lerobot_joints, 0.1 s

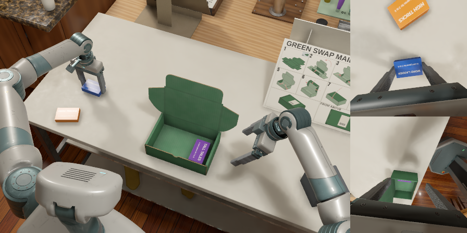R joints 75 42 -64 99 102 -85 -43, 606 -140 182, -8 49 -87, -99 -15 0, 121. L joints 81 59 -92 68 89 -78 16, 650 572 19, 0 0 -100, -12 99 0, 88. Torso joints 674. Base. Camera -70 -306 1299, 49 31 -82, 52 -85 -1
{"right_j1.pos": 75.2, "right_j2.pos": 42.4, "right_j3.pos": -64.4, "right_j4.pos": 98.9, "right_j5.pos": 102.1, "right_j6.pos": -85.2, "right_j7.pos": -43.4, "right_grip.pos": 94, "left_j1.pos": 80.6, "left_j2.pos": 59.2, "left_j3.pos": -92.3, "left_j4.pos": 68.2, "left_j5.pos": 89.3, "left_j6.pos": -78.3, "left_j7.pos": 16.1, "left_grip.pos": 68, "t1.pos": 673.9, "forward.pos": 0.0, "left.pos": 0.0, "turn_left.pos": 0.0}

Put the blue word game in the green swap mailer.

{"right_j1.pos": 75.2, "right_j2.pos": 42.4, "right_j3.pos": -64.4, "right_j4.pos": 99.0, "right_j5.pos": 102.1, "right_j6.pos": -85.2, "right_j7.pos": -43.3, "right_grip.pos": 94, "left_j1.pos": 83.7, "left_j2.pos": 61.2, "left_j3.pos": -91.3, "left_j4.pos": 74.6, "left_j5.pos": 88.8, "left_j6.pos": -82.3, "left_j7.pos": 11.6, "left_grip.pos": 65, "t1.pos": 674.0, "forward.pos": 0.1, "left.pos": 0.0, "turn_left.pos": 0.0}
